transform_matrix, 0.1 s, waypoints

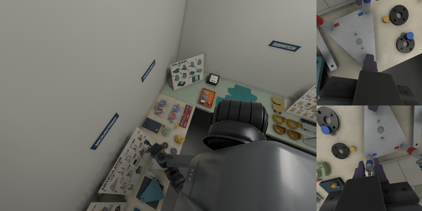R 234 -118 75, 0 -1 -100, 10 99 -1, 27. L 108 -70 42, 34 -22 -91, -54 -84 0, 0. Base. Camera 188 -58 1019, 21 -43 -88, -90 -43 0
right matrix: -0.995 0.104 -0.001 0.234 0.104 0.995 -0.006 -0.118 0.000 -0.006 -1.000 0.075; gripper: 0.027
left matrix: 0.765 -0.545 0.343 0.108 -0.498 -0.838 -0.221 -0.070 0.408 -0.002 -0.913 0.042; gripper: 0.000
base: 0.000 0.000 0.000

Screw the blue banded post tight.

right matrix: -0.940 -0.342 0.002 0.234 -0.342 0.940 -0.006 -0.117 0.000 -0.006 -1.000 0.076
left matrix: 0.765 -0.546 0.341 0.106 -0.500 -0.838 -0.219 -0.070 0.405 -0.003 -0.914 0.039
base: 0.000 0.000 -0.001
